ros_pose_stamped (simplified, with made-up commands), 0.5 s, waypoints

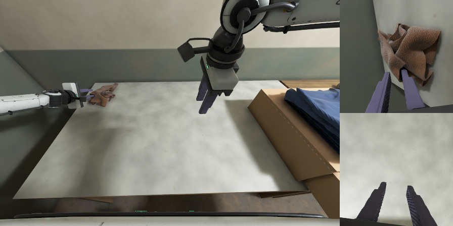R 433 -111 1056, 17 1 -99, 98 4 17, 45. L 721 505 874, 84 5 -55, -55 -3 -84, 24. Base. Head 0 49. Camera 148 0 1333, 66 0 -75, 0 -100 0
right_pose: {position: {x: 0.4330, y: -0.1113, z: 1.0558}, orientation: {x: 0.691, y: 0.718, z: 0.063, w: 0.058}}
right_gripper: {position: 0.0449}
left_pose: {position: {x: 0.7207, y: 0.5052, z: 0.8743}, orientation: {x: -0.638, y: 0.605, z: -0.327, w: 0.347}}
left_gripper: {position: 0.0240}
base: {forward: 0.0000, left: 0.0000, turn_left: 0.000}
head: {pan: -0.001, tilt: 0.850}

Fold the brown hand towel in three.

left_pose: {position: {x: 0.7383, y: 0.5012, z: 0.8676}, orientation: {x: -0.638, y: 0.605, z: -0.327, w: 0.347}}
base: {forward: -0.0002, left: 0.0000, turn_left: 0.000}
